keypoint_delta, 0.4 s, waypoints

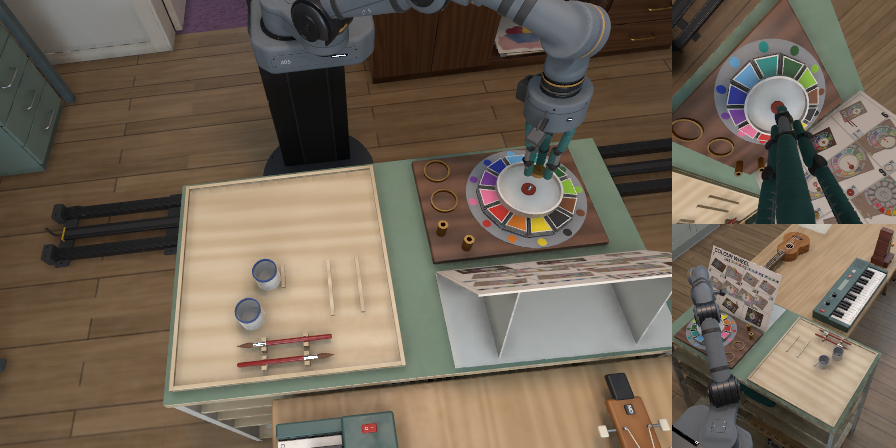R 354 764 552, 11 99 -11, 99 -9 14, 26. Base. Camera 880, -6 87 50, 100 7 0

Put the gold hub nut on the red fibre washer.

R498525497525498503474503496 B500499500
